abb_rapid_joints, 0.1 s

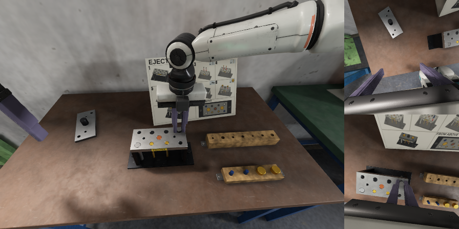R joints 114 12 -115 89 115 -72 65, 458 -26 134, 0 0 -100, 7 -100 0, 17. L joints 122 78 -96 116 -72 110 -139, 346 373 250, 0 0 -100, 0 -100 0, 128. Torso joints 355. Base. Camera 152 0 507, 71 0 -71, 0 -100 0
T_ROB_R: MoveAbsJ [114.0,11.7,-115.1,89.2,114.8,-72.1,64.5], vmax, fine, tool0;
T_ROB_R: g_MoveTo 16.8;
T_ROB_L: MoveAbsJ [122.0,78.4,-95.9,116.2,-72.3,109.8,-139.4], vmax, fine, tool0;
T_ROB_L: g_MoveTo 128.0;
Set_torso [355.1];
Set_base [0.0,0.0,0.0];

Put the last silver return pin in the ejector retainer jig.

T_ROB_R: MoveAbsJ [113.9,11.6,-115.1,89.2,114.8,-72.1,64.6], vmax, fine, tool0;
T_ROB_R: g_MoveTo 29.8;
Set_base [-0.1,0.0,0.0];
